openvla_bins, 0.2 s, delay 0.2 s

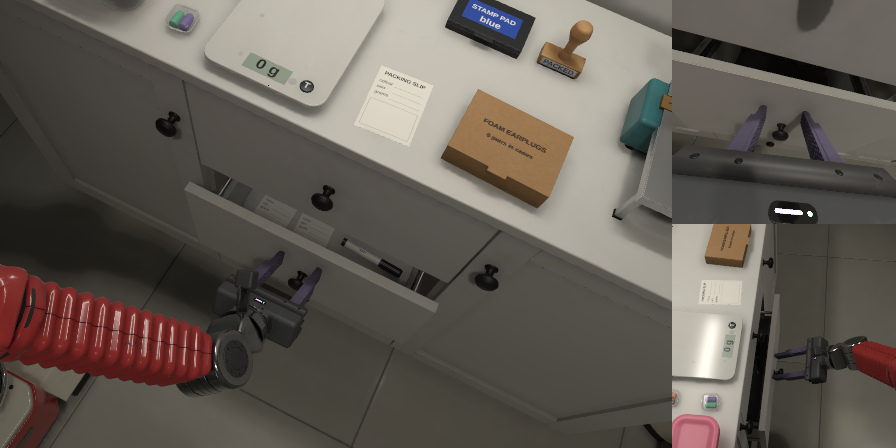R -66 75 931, 33 -37 87, 90 39 -17, 60. Camera 1367, 12 -41 -90

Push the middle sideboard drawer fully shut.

133 119 134 128 128 128 119
